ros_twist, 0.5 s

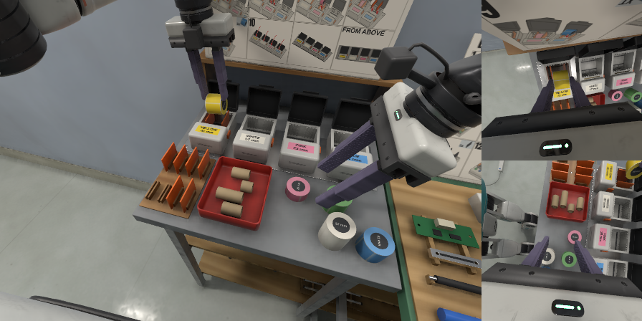R 396 -80 117, 2 41 -91, 100 -6 0, 66. L 611 184 121, -2 -12 -99, -5 -99 12, 40. Base. Head 12 49. Camera 147 17 425, 65 14 -75, 21 -98 0

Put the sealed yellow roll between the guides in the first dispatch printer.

right_twist: {linear: {x: -0.065, y: -0.065, z: -0.057}, angular: {x: -0.66, y: 0.03, z: 0.00}}
right_gripper: {position: 0.066}
left_twist: {linear: {x: 0.008, y: 0.006, z: -0.013}, angular: {x: 0.01, y: 0.00, z: 0.00}}
left_gripper: {position: 0.029}
cmd_vel: {linear: {x: 0.000, y: 0.000}, angular: {z: 0.000}}
head: {pan: 0.00, tilt: 0.00}
